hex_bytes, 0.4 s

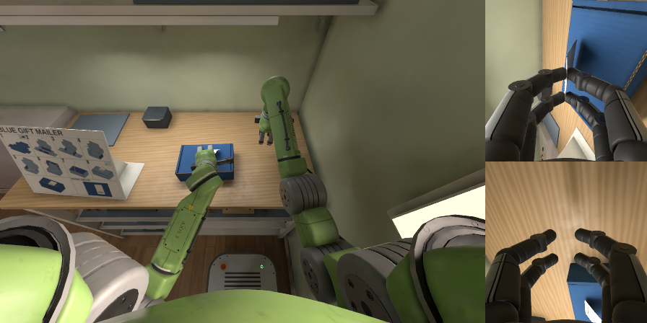R 98 525 495, 0 98 18, -9 18 -98, 23, tips 18 -20 147, 18 19 146, -18 19 147, -18 -19 146. L -140 514 395, -17 56 81, 12 83 -55, 0, tips 19 6 146, 18 -6 145, -18 -7 146, -18 5 146. Base. Head 0 55. Camera 1531, 0 82 57, 100 0 0

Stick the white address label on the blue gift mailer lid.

800800800800800800D218008008008008008008008008008008008007FC80D80B800800800FFF800800800800800800800800800800800800800800800800800
